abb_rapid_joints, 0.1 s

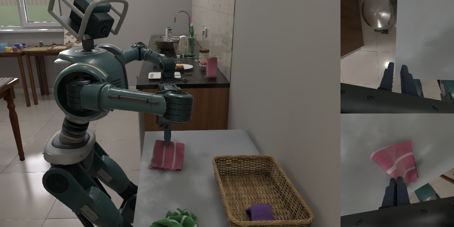R joints 86 19 -99 117 86 -91 114, 316 -47 849, -4 -16 -99, -27 -95 16, 3. L joints 94 71 -99 135 88 -86 53, 321 258 891, 0 0 -100, -18 -98 0, 16. Torso joints 341. Base. Camera 318 -1151 1395, 1 93 -36, 100 -1 -1
T_ROB_R: MoveAbsJ [86.5,18.9,-98.8,116.8,86.2,-91.4,114.3], vmax, fine, tool0;
T_ROB_R: g_MoveTo 3.5;
T_ROB_L: MoveAbsJ [94.4,71.3,-98.7,134.5,87.9,-85.7,52.7], vmax, fine, tool0;
T_ROB_L: g_MoveTo 15.5;
Set_torso [341.1];
Set_base [0.0,0.0,0.0];

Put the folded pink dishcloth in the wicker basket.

T_ROB_R: MoveAbsJ [87.5,19.8,-97.8,117.7,87.4,-92.2,113.7], vmax, fine, tool0;
T_ROB_R: g_MoveTo 0.2;
T_ROB_L: MoveAbsJ [94.4,71.3,-98.7,134.5,87.8,-85.7,52.8], vmax, fine, tool0;
